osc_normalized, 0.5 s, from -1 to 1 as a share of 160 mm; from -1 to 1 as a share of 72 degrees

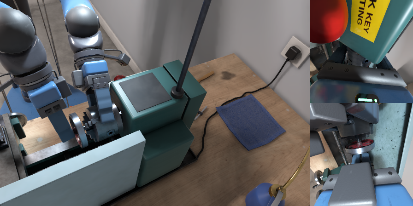R 748 -8 201, 48 15 -87, 88 0 48, 9. L 744 77 199, 82 -14 -56, 57 0 82, 81. Camera 1053 -46 682, -48 41 -78, 50 85 14

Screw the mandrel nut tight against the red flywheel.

[-0.014, -0.003, -0.012, -0.043, -0.322, -0.049, 0.53, 0.000, -0.001, 0.000, 0.000, 0.000, 0.000, -0.53]
